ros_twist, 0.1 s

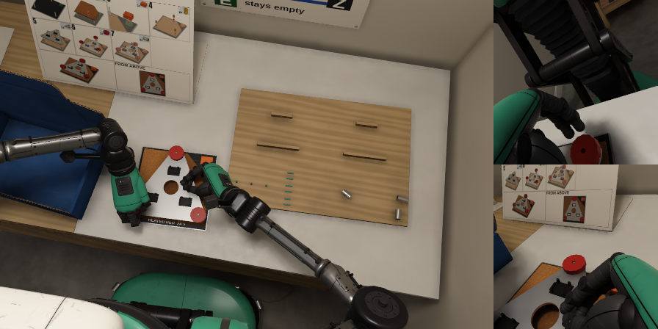R 406 -55 49, -10 74 -66, 99 15 1, 0, tips 15 41 124, 23 50 125, 6 48 122, -10 41 60, -22 41 55. L 336 68 57, 0 1 -100, 96 30 0, 41, tips 16 -19 124, 24 -75 126, 6 -75 125, -10 -40 62, -22 -40 56. Base. Camera 124 -239 1146, 30 4 -95, 12 -99 0

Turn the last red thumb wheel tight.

right_twist: {linear: {x: 0.000, y: 0.000, z: 0.000}, angular: {x: 0.00, y: 0.00, z: 0.00}}
right_gripper: {position: 0.000}
right_thumb: {thumb_x: 0.000, thumb_y: 0.000, thumb_z: 0.000}
right_index: {index_x: 0.000, index_y: 0.000, index_z: 0.000}
right_middle: {middle_x: 0.000, middle_y: 0.000, middle_z: 0.000}
right_ring: {ring_x: 0.000, ring_y: 0.000, ring_z: 0.000}
right_little: {little_x: 0.000, little_y: 0.000, little_z: 0.000}
left_twist: {linear: {x: 0.002, y: 0.000, z: 0.005}, angular: {x: 0.02, y: 0.03, z: 2.07}}
left_gripper: {position: 0.041}
left_thumb: {thumb_x: 0.000, thumb_y: 0.000, thumb_z: 0.000}
left_index: {index_x: 0.000, index_y: 0.000, index_z: 0.000}
left_middle: {middle_x: 0.000, middle_y: 0.000, middle_z: 0.000}
left_ring: {ring_x: 0.000, ring_y: 0.004, ring_z: 0.016}
left_little: {little_x: 0.000, little_y: 0.000, little_z: 0.000}
cmd_vel: {linear: {x: 0.000, y: 0.000}, angular: {z: 0.00}}
